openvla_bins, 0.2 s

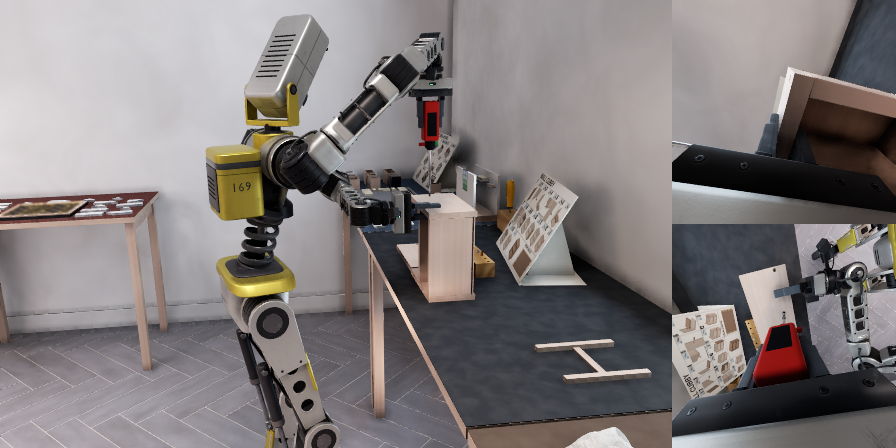R 260 -277 1642, 3 97 25, -99 6 -9, 42. L 276 -38 1645, 100 -6 7, 4 97 25, 16. Base. Camera 1432, -3 -97 -25

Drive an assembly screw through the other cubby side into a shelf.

128 135 131 128 128 128 74 128 128 128 128 128 128 0 128 128 128
